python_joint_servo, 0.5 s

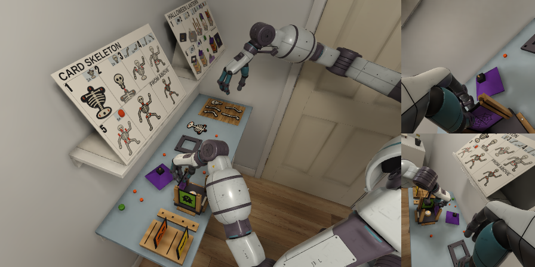R joints 99 25 -69 88 91 -72 -12, 727 88 422, -1 0 -100, 28 96 0, 45, tips 21 25 153, 30 90 155, 6 91 154. L joints 28 37 -8 113 5 -94 36, 641 448 135, -6 23 -97, -88 -47 -6, 0, tips 21 -47 153, 34 -66 154, 9 -67 154. Torso joints 526. Base. Camera 161 769 958, 55 -48 -69, -63 -77 3
right.servo_j([1.727, 0.433, -1.205, 1.543, 1.588, -1.253, -0.213])
right.gripper.move(0.045)
right.move_thumb(0.021, 0.025, 0.153)
right.move_index(0.030, 0.090, 0.155)
right.move_middle(0.006, 0.091, 0.154)
left.servo_j([0.487, 0.644, -0.141, 1.980, 0.079, -1.635, 0.635])
left.gripper.move(0.000)
left.move_thumb(0.021, -0.047, 0.153)
left.move_index(0.034, -0.066, 0.154)
left.move_middle(0.009, -0.067, 0.154)
torso.move(0.526)
base.move(0.000, 0.000, 0.000)

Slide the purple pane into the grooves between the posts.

right.move_middle(0.006, 0.090, 0.154)
left.servo_j([0.486, 0.644, -0.141, 1.979, 0.079, -1.633, 0.636])
left.gripper.move(0.010)
left.move_thumb(0.021, -0.042, 0.152)
left.move_index(0.034, -0.072, 0.154)
left.move_middle(0.008, -0.073, 0.154)
